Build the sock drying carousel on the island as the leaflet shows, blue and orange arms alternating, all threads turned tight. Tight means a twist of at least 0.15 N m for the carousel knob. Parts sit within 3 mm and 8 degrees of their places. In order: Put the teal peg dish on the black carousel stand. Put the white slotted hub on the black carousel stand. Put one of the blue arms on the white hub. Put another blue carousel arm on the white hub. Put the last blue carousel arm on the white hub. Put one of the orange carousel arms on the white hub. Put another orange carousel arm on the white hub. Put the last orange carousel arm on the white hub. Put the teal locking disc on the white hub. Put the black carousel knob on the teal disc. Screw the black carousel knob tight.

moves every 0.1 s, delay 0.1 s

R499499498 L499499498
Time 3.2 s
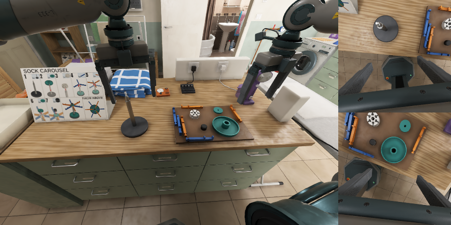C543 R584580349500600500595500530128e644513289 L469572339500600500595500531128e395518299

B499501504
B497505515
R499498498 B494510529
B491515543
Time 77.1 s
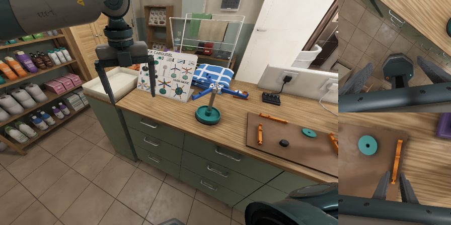C543 R695628327500600500590500457028e651514270 L468572339500600500595500531128e394518299

hold
R500508500e500505509
R500518501e500509515
R499525501e500511520
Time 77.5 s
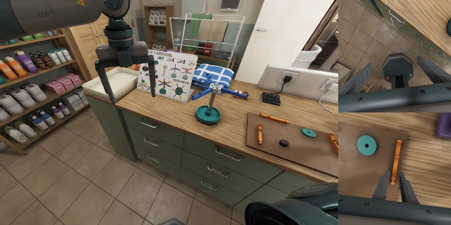C543 R695629327500600500590500456028e651514271 L468572339500600500595500531128e394518299

R499526500e500512522
R499518499
hold
hold
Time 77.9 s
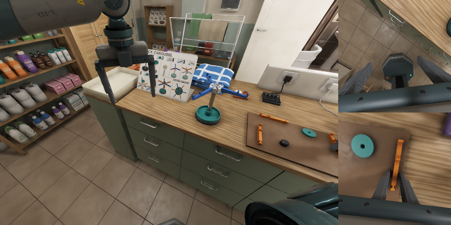C543 R695637328500600500590500456028e650516276 L468572339500600500595500531128e394517299

R499500499501501500472
hold
hold
R500499499500500500500
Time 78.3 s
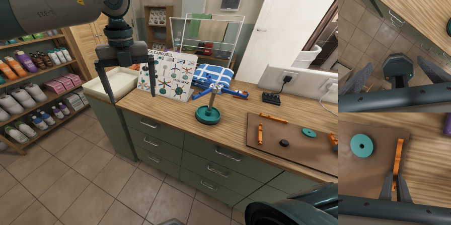C543 R695637328500600500590500456011e650517277 L468572339500600500595500531128e394517299

hold
hold
hold
R499487498500497500500e495492505
R498473499500491500500e488481508
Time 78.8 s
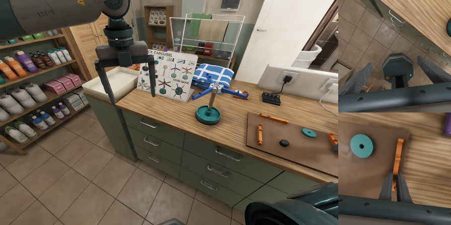C543 R695637328500600500590500456011e650517277 L468572339500600500595500531128e394518299

R490459504500476500500e484471505
R478454510500461500500
R464458518500445500500
R453467523500435500500
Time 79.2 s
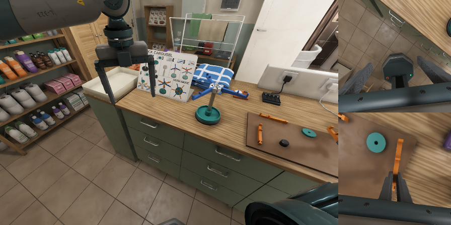C543 R691626329500600500598500482011e646509277 L468572339500600500595500531128e394518299

R447474527500429500500
R443477529500427500500e499495490
R442477530500426501500e505503488
R442477530500426501500e508509490
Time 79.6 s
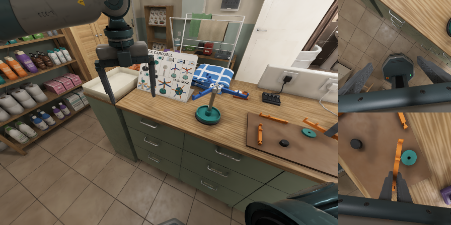C543 R675618338500600500584500554011e644503274 L468572339500600500595500531128e394517299

R442477530500426501500e508512496
R443478530500426500500e508514502
R443478530501426500500
R442478530501426500500
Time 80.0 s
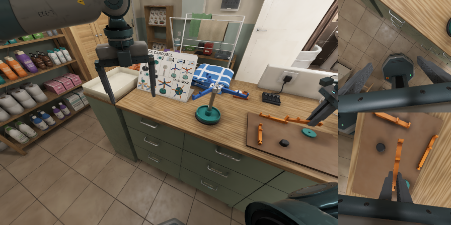C543 R657611348500600499518501598011e645505272 L468572339500600500595500531128e394517299

R442478530501426501500
R442478530500426501500
R442478530500426501500
R442478530500426500500
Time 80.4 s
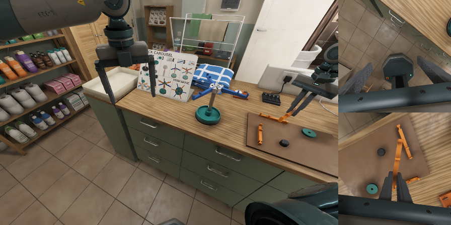C543 R639605357500600500442501581011e647510275 L468572339500600500595500531128e395517299

R442478530500425501500
R442478529500425501500
R442478529500426501500
R441479529501426501500
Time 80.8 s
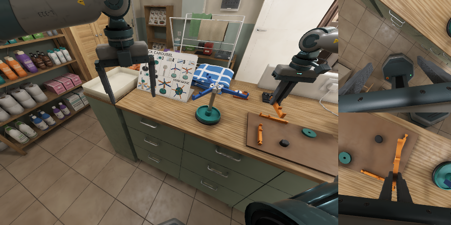C543 R621598367501600499401501513011e647516286 L468572339500600500595500531128e394517299

R441478530501426501500
R440478530500425502500
R440478530500425501500
R440479530500425501500
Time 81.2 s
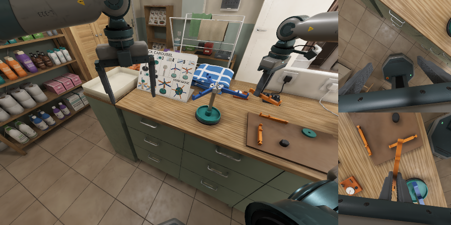C543 R603591376501600500422501438011e639513298 L469572339500600500595500531128e395517299

R440480530500425501500
R440482530500426501500
R441485530500427501500
R443490529500430501500
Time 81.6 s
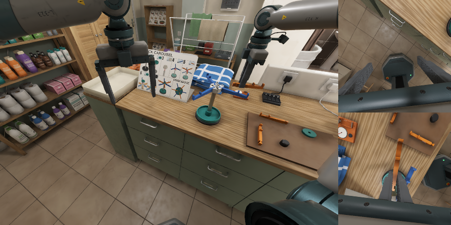C543 R585585386501600500491500400011e627508310 L469572339500600500595500531128e395517299

R452497524500442501500
R464503517501456501500
R478504510501473501500
R489503504
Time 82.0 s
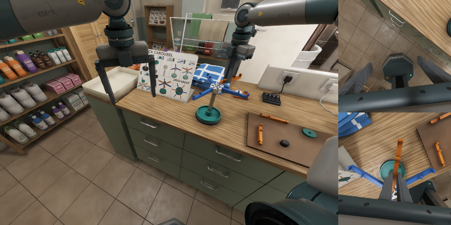C543 R571585393501600500550499413011e616507320 L469572339500600500595500531128e395517298

hold
hold
hold
hold
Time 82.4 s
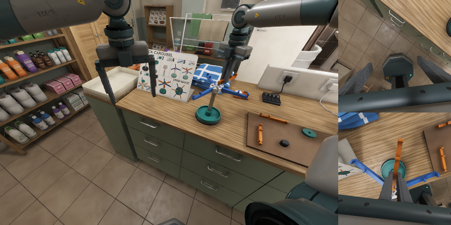C543 R569586394500600500556500417011e615508322 L469572339500600500595500531128e395517299

hold
R499499498
R500500497500501500500
R500503497
R500505497
